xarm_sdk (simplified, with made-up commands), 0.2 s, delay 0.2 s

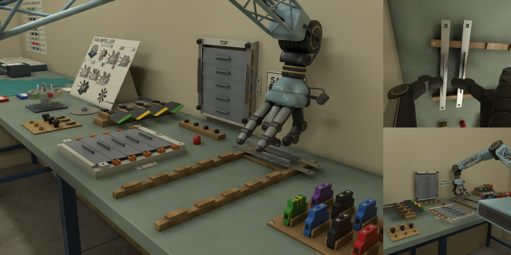R 867 -79 895, -15 -2 -99, -97 -18 15, 16, tips 0 -21 158, 30 123 159, 0 19 160, -30 125 157. Camera 214 -790 1225, 46 84 -29, 88 -48 0
arm.set_servo_cartesian([867.1, -79.2, 894.8, 171.3, 0.4, -79.8])
arm.set_gripper_position(89)
arm.move_thumb(0.0, -20.7, 157.9)
arm.move_index(30.3, 122.9, 158.7)
arm.move_middle(0.0, 18.6, 160.0)
arm.move_ring(-30.3, 124.5, 157.1)

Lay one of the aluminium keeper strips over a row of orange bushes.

arm.set_servo_cartesian([868.2, -77.7, 891.9, 171.6, 0.0, -79.8])
arm.set_gripper_position(90)
arm.move_thumb(0.0, -20.6, 157.9)
arm.move_index(30.3, 124.8, 156.8)
arm.move_middle(0.0, 19.3, 160.2)
arm.move_ring(-30.3, 123.8, 157.4)
